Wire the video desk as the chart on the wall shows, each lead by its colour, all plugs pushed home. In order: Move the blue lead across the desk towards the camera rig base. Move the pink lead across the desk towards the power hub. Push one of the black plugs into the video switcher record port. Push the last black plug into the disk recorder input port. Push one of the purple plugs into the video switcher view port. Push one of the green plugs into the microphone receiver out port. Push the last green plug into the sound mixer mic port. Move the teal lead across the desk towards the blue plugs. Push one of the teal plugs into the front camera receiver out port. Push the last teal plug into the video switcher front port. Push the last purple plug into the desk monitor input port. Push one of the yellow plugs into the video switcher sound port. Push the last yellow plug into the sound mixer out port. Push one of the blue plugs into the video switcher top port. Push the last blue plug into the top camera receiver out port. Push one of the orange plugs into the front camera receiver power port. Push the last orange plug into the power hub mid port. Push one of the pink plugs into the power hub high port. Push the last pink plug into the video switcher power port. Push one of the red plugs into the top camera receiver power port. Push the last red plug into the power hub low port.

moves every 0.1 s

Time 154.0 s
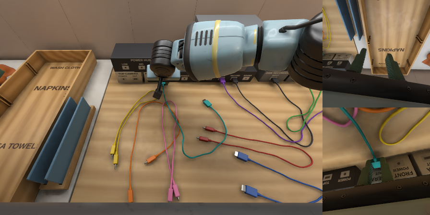C553 R504602358501587550400500501019e567529297 L404552313507597525404500527045e358531242 E500553

R500500515
R501501513
hold
hold
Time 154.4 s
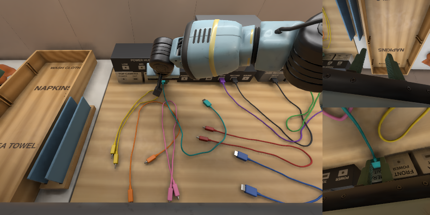C553 R504602360501587549400501501019e566530297 L404551313507596525404500528045e358531243 E500553

R500502506506501501500
R500502504509501501500
R500501508507500500500
R501501512
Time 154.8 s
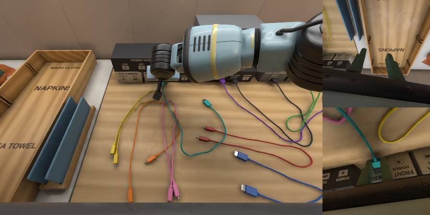C553 R504602360501584555400500501019e567530297 L404551313507596525404500528045e358531242 E500553

R501501514e495499500
R501501515e496500500
hold
R501501515
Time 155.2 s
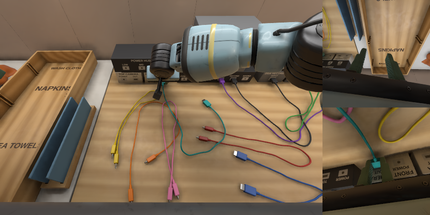C553 R504603361501584554400501501019e566530297 L404552313507596525404500527045e358531243 E500553

hold
hold
R501501508
R501501503
R500501500
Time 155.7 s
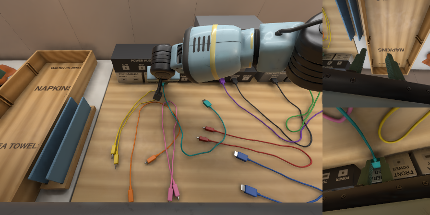C553 R504603360501583555400500501019e567529297 L404552313507597525404500527045e358531242 E500553

R500500499
hold
hold
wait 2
R500500499500500500518
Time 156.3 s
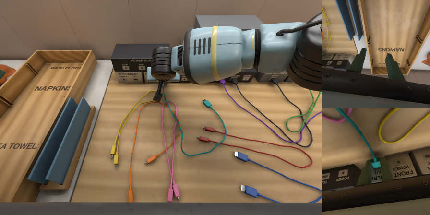C553 R504603360501583556400500501019e567529296 L404552313507597525404500527045e358531242 E500553

hold
hold
hold
R500495497
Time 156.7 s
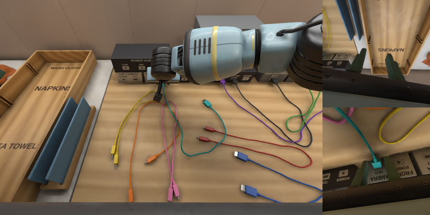C553 R504603359501583556400500501037e567529296 L404552313507597525404500527045e358531242 E500553

R500486491
R501474483e507479496
R503464475e513471493
R512463471499496500500e526471490
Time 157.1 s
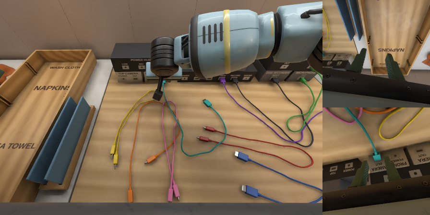C553 R504592352501583556400500501037e571521294 L404552313507597525404500528045e359531242 E500553

R526467470499490500500e543475486
R542481473497485499500e559484481
R554492478497480499500e571494474
R560501480496478499500e573503468
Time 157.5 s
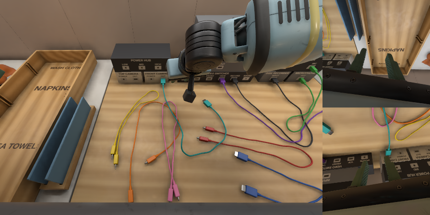C553 R520582340489584553402501479037e595513286 L404552313507597525404500528045e358531242 E500553

R561504481496477499500e571508461
R554506483497479499500e559510461
R544511486498484499500
R528516491498490499500
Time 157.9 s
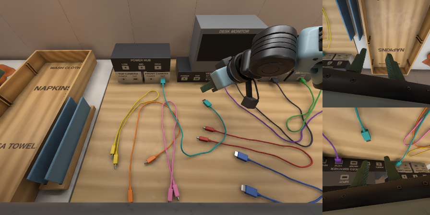C553 R543585333476586545413501451037e620518270 L404552313507597525404500528045e358531242 E500553

R513519496499495500500
R503516499
R500508500
hold
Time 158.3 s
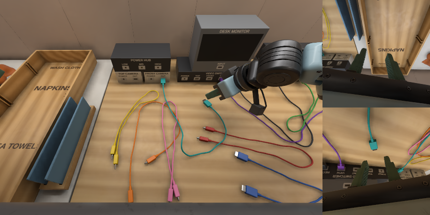C553 R547591331474586543415500447037e623522268 L404552313507597525404500527045e358531242 E500553

hold
R500508500499501500500
R501518500
R501526500500501500500
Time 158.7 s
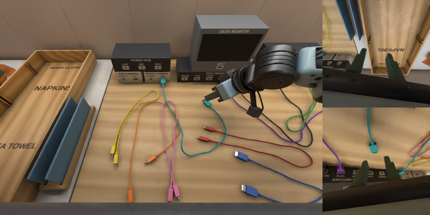C553 R547595331474587542415500448037e623523269 L404552313507597525404500527045e358531242 E500553

R501528501501502500500e496512507
R500525501e495508507
R500518500e496507505
R500510499e499506502
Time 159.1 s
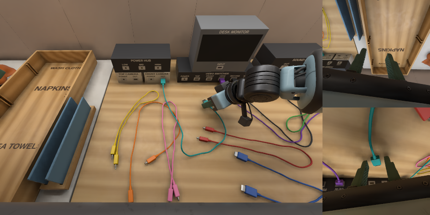C553 R547605332475586543414500450037e621528272 L404552313507597525404500527045e358531242 E500553

R501503499500500500463
hold
hold
hold
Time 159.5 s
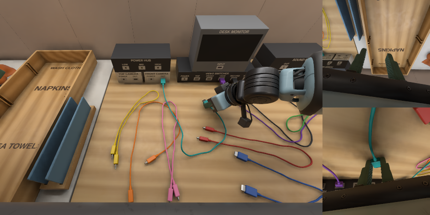C553 R547606332475586544414500450019e622528272 L404552313507597525404500528045e358531242 E500553

R500500501
R500493501
R501483502500501500500
R502474504500505500500
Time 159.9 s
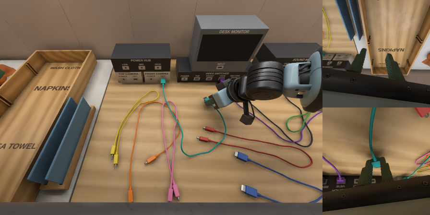C553 R547601332475586544413500451019e622527271 L404552313507597525404500527045e358531242 E500553

R503472508500510500500
R505481513500516499500e493488504
R507490517500521500500e488492509
R508497519500523500500e487495511
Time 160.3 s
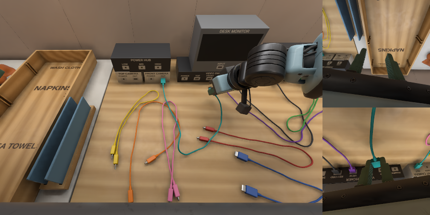C553 R550594338488587548403500476019e619522272 L404552313507597525404500527045e358531242 E500553

R508501520500523500500
R506506520500519500500
R505510519500514500500
R503513516500507499500
